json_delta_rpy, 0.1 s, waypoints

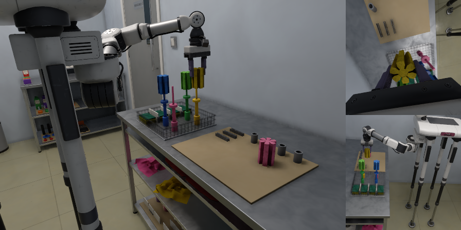R 703 113 289, 0 0 -100, -100 1 0, 53. Base. Camera 66 -739 471, 47 81 -33, 85 -52 -5

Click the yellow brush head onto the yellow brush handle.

{"arm": {"position": {"x": -2.1, "y": 44.6, "z": 25.0}, "rotation": {"roll": 0.3, "pitch": -0.3, "yaw": 0.3}, "grip": 0.38}, "base": {"forward": -0.2, "left": 0.1, "turn_left": 0.0}}
